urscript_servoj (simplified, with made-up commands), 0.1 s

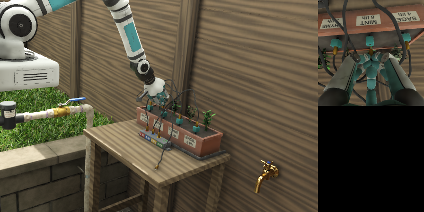R joints -3 55 96 9 -14 -38, 772 33 981, 68 0 -74, 63 52 58, 14, tips 0 -16 148, 15 -5 148, 6 4 142, 13 -17 93, -4 -5 143. Torso joints 865. Camera -270 -1042 1432, 65 69 -31, 75 -66 10
servoj([-0.0583, 0.9580, 1.6776, 0.1618, -0.2397, -0.6618])
rq_move(233)
set_thumb([0.000, -0.016, 0.148])
set_index([0.015, -0.005, 0.148])
set_middle([0.006, 0.004, 0.142])
set_ring([0.013, -0.017, 0.093])
set_little([-0.004, -0.005, 0.143])
set_torso([0.865])

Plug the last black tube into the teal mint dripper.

servoj([-0.0585, 0.9610, 1.6748, 0.1633, -0.2399, -0.6632])
rq_move(229)
set_thumb([0.000, -0.014, 0.147])
set_index([0.013, -0.005, 0.147])
set_middle([-0.008, -0.011, 0.127])
set_ring([0.013, -0.017, 0.094])
set_little([0.012, 0.004, 0.128])
